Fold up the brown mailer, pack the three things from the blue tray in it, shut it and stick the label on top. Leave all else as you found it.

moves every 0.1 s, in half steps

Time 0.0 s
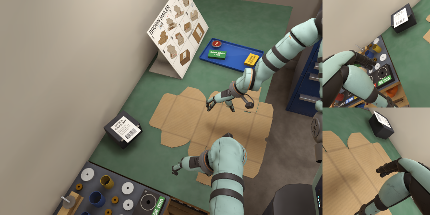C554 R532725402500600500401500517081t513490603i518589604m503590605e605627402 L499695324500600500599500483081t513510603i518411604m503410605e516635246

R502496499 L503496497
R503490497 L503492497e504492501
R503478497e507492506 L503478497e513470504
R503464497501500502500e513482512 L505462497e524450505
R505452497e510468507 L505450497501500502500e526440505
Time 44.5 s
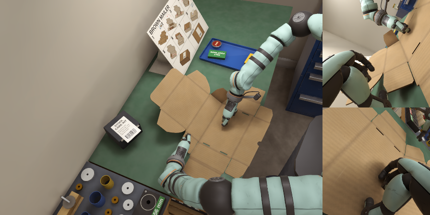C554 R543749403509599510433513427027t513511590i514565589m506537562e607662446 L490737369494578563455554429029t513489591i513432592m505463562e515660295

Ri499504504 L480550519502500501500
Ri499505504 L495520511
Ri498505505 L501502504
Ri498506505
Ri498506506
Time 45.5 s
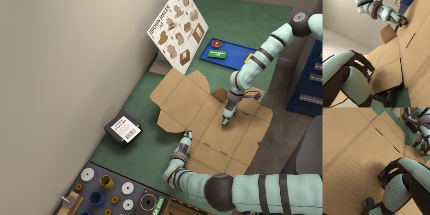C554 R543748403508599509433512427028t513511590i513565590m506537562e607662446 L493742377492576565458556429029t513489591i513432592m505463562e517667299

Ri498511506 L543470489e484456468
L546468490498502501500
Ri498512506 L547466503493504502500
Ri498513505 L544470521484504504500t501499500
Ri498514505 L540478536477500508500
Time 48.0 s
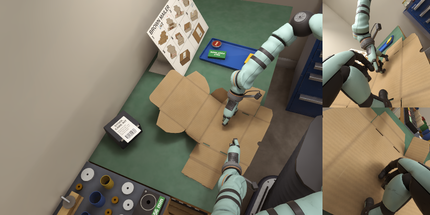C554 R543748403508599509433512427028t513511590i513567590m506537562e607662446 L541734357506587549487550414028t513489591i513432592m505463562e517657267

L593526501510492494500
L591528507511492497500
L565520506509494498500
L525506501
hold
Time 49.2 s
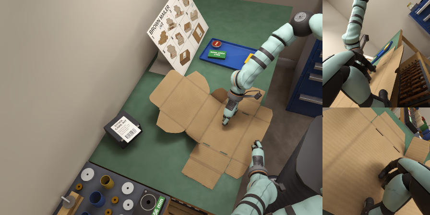C554 R543748403508599509433512427029t513511590i513567590m506537562e607662446 L560740358505583556493556417028t513489591i513432592m505463562e521672268

L498500501
hold
Ri498514505
L501502502
L505520512
L509536521
L509538526
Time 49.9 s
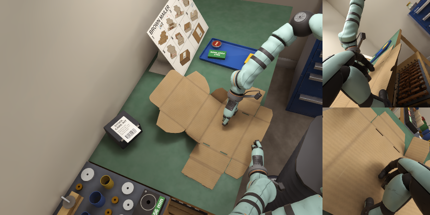C554 R543748403508599509433512427028t513511590i513567590m506537562e607662446 L561745361506583556493556418028t513489591i513432592m505463562e522676271

L503532526
L485516523
L472498519
L478478512
L481464507t498500500
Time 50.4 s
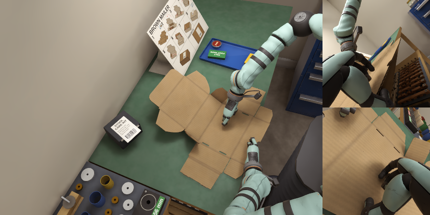C554 R543748403508599509433512427029t513511590i513568591m506537562e607662446 L558747366505583556493556417029t516489591i513432592m505463562e522678275

Ri498514504 L478456504e481458501
L472452504498502501500e479448500
L463454506493502502500t495499500
Ri498511504 L454460510487502502500t494499499
L452468515477502502500t494498499
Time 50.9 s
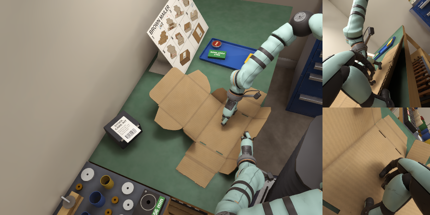C554 R542748404508599508432511427031t513511590i512572591m506537562e607662446 L550737367504586551493552415030t516490591i513432592m505463562e517665276

Ri499507505 L450478521470502502500t493498499
Ri499505505 L448488529474502503500t493498499
Ri499504505 L449498533482502503500
Ri499503505 L452506530491500502500
Ri499502505 L458512523
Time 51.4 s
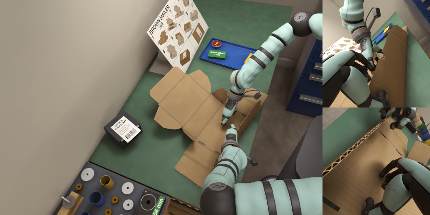C554 R542748403507599508432511427031t513511590i512573591m506537562e607662446 L538735373504594535492535407028t512488590i513432592m505463562e514652287

Ri499501505 L465518519
L478514512t497501500
Ri500500505 L505494497
L528478481
Ri500500505 L541478472t499501500
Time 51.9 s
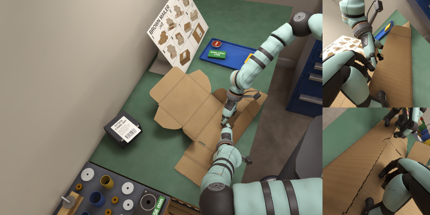C554 R542748403507599508432511427030t513511590i512570592m506537562e607662446 L535736374503594534492534406028t510488590i513432592m505463562e513652288

Ri500500505 L546486469504502499500t500501500
Ri500499505 L547496467515502498500t501501500
Ri500499504 L543496466521500498500t502501500
Ri500498504 L536478467519500499500t503500500
L526464466512502501500
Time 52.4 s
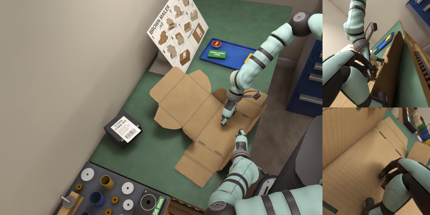C554 R542748403507599508432511427030t513511590i513570592m506537562e607662446 L547732365504589546492546412029t512489590i513432592m505463562e515656277

Ri500498504 L509468461501506511500
L493480452492508521500
Ri500498503 L482492447488510528500
Ri500497503 L477500443485512529500
L475502441485512531500
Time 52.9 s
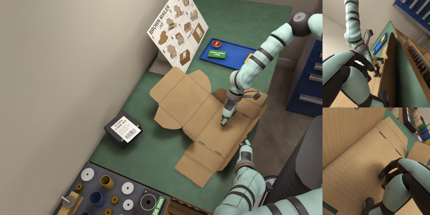C554 R542748403507599508432511427030t513511590i513569592m506537562e607662446 L544728351490591541477538410029t513489590i513432592m505463562e516646268

L475502441485512531500
L475502441485512531500e513468470
Ri500497503 L476508445485512531500e514480466
L477522456487510525500e510498472
Ri500497503 L479542471491506518500e505526483
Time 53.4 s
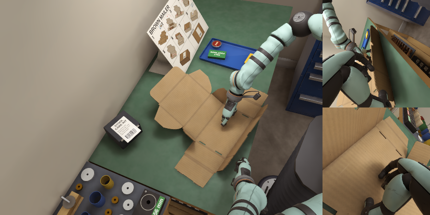C554 R542748403508599508432511427029t513511590i513568591m506537562e607662446 L537731336470590532460518410029t513489590i513432592m505463562e519639259

L482570491495502511500e497558503
L486578504
L496544507
Ri500498504 L503510503500500500500
Ri500499504
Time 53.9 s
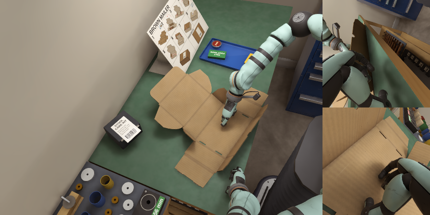C554 R542748403508599508433512427028t513511590i513567591m506537562e607662446 L533746334465589530457513411029t513489590i513432592m505463562e519651260

hold
R513518506i500500505 L501496502
hold
L485500510500504500500
Ri500501505 L462504523500510500500
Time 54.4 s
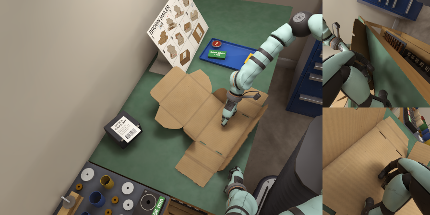C554 R542748403508599508432512427028t513511590i513567591m506537562e607662446 L530746335465589531455513412029t513489590i513432592m505463562e519651260

L451506528498512499500
L453502528499512498500e507524490
L454498531497508495500e496510513
Ri500502504 L454494537490502491500e473468571
L464488548486500484500
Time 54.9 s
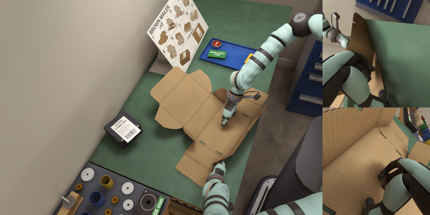C554 R542748403508599509432512427028t513511590i513567591m506537562e607662446 L517746344473592529449512415029t513489590i513432592m505463562e517651267

L473484557483500481500
L488484563481500478500e491444635
Ri500503505 L503486563480498476500e505460630
L517488559478498475500e515468623
L528492554476500474500i499500500e523480610
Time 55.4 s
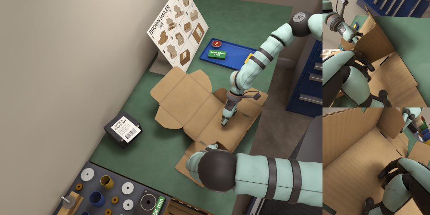C554 R542748403508599508433512427029t513511590i513567591m506537562e607662446 L517744359494599512451508413028t513489590i513433592m505463562e514637302

L541494547476500474500e525490588
Ri500503505 L548498536479498478500e520502562
L532500519e507508521
Ri500503505 L491498495503500503500e487514465
L464496473514500516500e476516425
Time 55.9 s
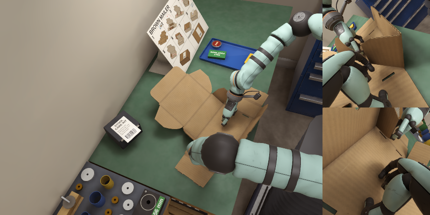C554 R542748403508599508433511427029t513511590i513568591m506537562e607662446 L521744364503600504452505413028t513489590i513433592m505463562e517637311

L460498459521500522500i499499499e476518402
L464498459521500522500e482524401
Ri500503505 L467494462517500521500
L463488469512498516500
Ri500504505 L456482479509496505500i500501500
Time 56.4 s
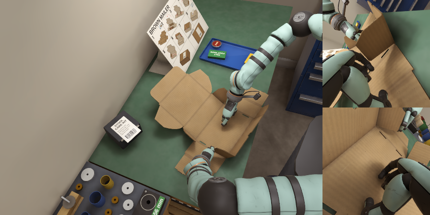C554 R542748403508599508433511427029t513511590i513567591m506537562e607662446 L510742353485597519451510413029t513489590i513432591m505463562e513642288

L449482481506494493500
L446486472503490482500
L445492466501486473500e501510490
Ri500504505 L444494463502484470500e500532477
L454504466503486476500e501538482
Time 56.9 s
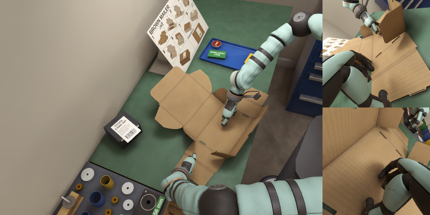C554 R542748403508599508433511427029t513511590i513567591m506537562e607662446 L495740344503597522465522409028t513489590i513433591m505463562e513644284

L471522477502492484500e502548492
L486528490500496492500e502544499
Ri500505505
hold
hold
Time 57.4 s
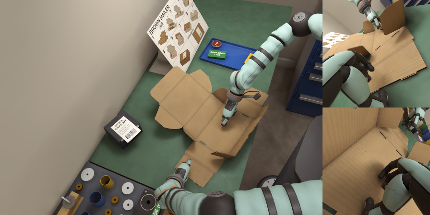C554 R542748403508599508433511427029t513511590i513568591m506537562e607662446 L493744342508597523469524408028t513489590i513433591m505463562e514651283

L501498502
L501500502t501495500i501505501
hold
L501502502i500505500
Ri500505505 L501502502t500497500i500505500
L501504502
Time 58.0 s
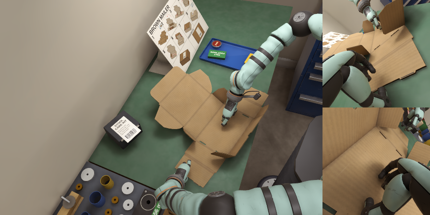C554 R542748403508599508433511427029t513511590i513568591m506537562e607662446 L493745342508597523469524408021t514484590i514439592m505463562e514652283

L504506501
L503510503t500498500
L503516503
L508516509
L514508516i500503499
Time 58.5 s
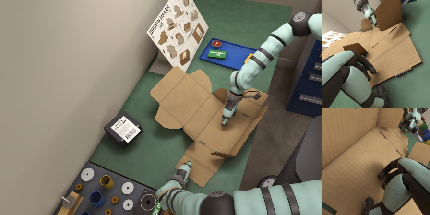C554 R542748403508599508433511427029t513511590i513568591m506537562e607662446 L493748343508597523469524408017t513482590i514441592m505463562e514655284

Ri500505505 L515508519t501496500i501505498m500500497
L511506513t502499501i500499500m500500501
L509504507509500496500t502499501m500500501
L507498506524500490500
L505490505535500487500t503498501i500499500
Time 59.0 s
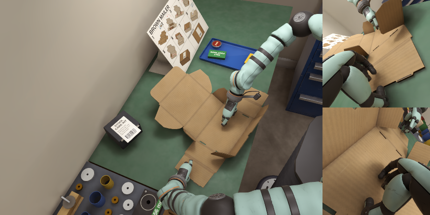C554 R542748403508599508433512427029t513511590i513567591m506537562e607662446 L494748344509596526469528409016t512481590i514441591m505463562e514657282

Ri500506504 L507484504539500486500
Ri500507504 L510474509532500488500
L517464519
L525460530t503496498
Ri498512505 L529462535501500498500t503495498
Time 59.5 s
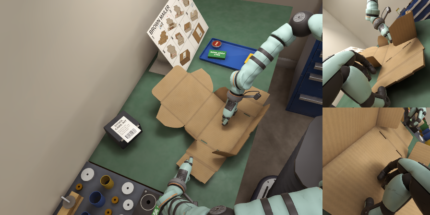C554 R543748403508599509433512427026t513511590i514562590m506537562e608662447 L496740347516587548472550418018t513483591i514441591m505463563e515659277

Ri498515505 L531472536494500500500
Ri498517505 L530488533486500504500t503495499
Ri498519505 L526500526477500506500
Ri498520505 L524510519469500508500t503496502
Ri498521504 L519516514473500509500t504498504e495466538
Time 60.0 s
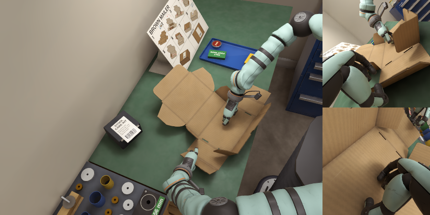C554 R543748403508599509433512427026t513511590i514561590m506537562e608662446 L501735351512593535470537412013t513478586i514441591m505463563e514647280

Ri498522504 L516516509486500504500t505500505e497488524
Ri498523504 L512516508496500501500t506501507e500508508
Ri497524503 Lt506503508
Lt507504509
Ri497525503 L518516511t507505509
